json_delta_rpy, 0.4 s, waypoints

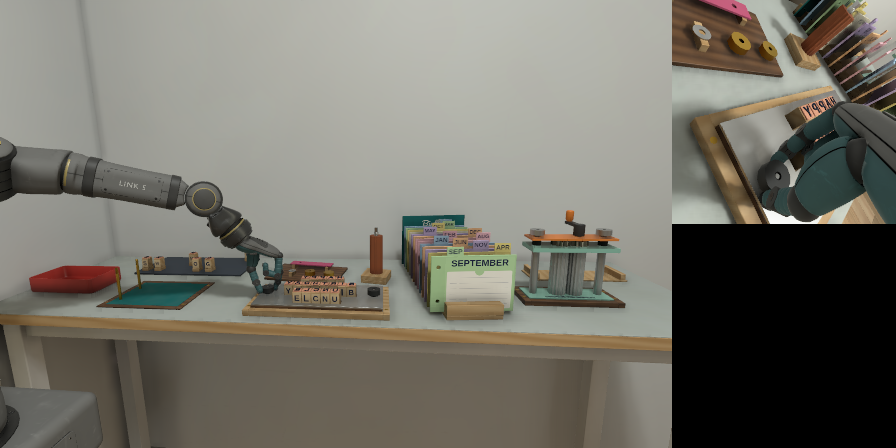R 480 -231 33, 0 -1 -100, 39 -92 1, 10, tips 6 23 104, 15 55 106, 5 38 53. Base. Camera -205 -463 292, 97 13 -18, 12 -99 -2

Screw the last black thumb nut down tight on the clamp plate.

{"arm": {"position": {"x": -0.6, "y": 0.0, "z": -0.3}, "rotation": {"roll": 0.0, "pitch": 0.1, "yaw": -0.4}, "grip": 0.25, "thumb": {"thumb_x": 2.9, "thumb_y": -9.1, "thumb_z": -0.1}, "index": {"index_x": -1.0, "index_y": 8.6, "index_z": 0.0}, "middle": {"middle_x": 0.0, "middle_y": -1.0, "middle_z": 3.0}}, "base": {"forward": 0.0, "left": 0.1, "turn_left": 0.0}}
